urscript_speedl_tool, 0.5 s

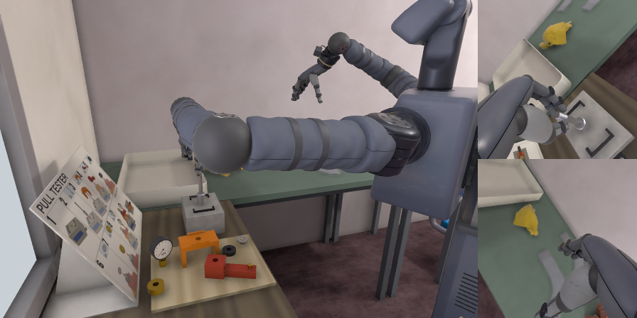R 260 139 1134, 0 100 0, -70 0 71, 96, tips 15 -12 123, 21 106 124, 4 106 125, -13 107 122, -28 104 102. L -124 313 829, 0 100 -1, 3 -1 -100, 11, tips 15 -34 125, 24 -60 125, 6 -60 125, -10 -40 62, -22 -40 56. Base. Camera 505, 0 32 95, 100 1 0

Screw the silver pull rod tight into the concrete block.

speedl(in_tool([0.000, 0.000, 0.000, 0.00, 0.00, 0.00]), a=5) # right
rq_move(0) # right
set_thumb([0.000, 0.000, 0.000]) # right
set_index([0.000, 0.000, 0.000]) # right
set_middle([0.000, 0.000, 0.000]) # right
set_ring([0.000, 0.000, 0.000]) # right
set_little([0.000, 0.000, 0.000]) # right
speedl(in_tool([0.003, 0.000, -0.001, -0.01, 0.00, -1.57]), a=5) # left
rq_move(227) # left
set_thumb([0.000, 0.000, 0.000]) # left
set_index([0.000, 0.000, 0.000]) # left
set_middle([0.000, 0.000, 0.000]) # left
set_ring([0.000, 0.000, 0.003]) # left
set_little([0.000, 0.000, 0.003]) # left
set_base([0.000, 0.000, 0.000])
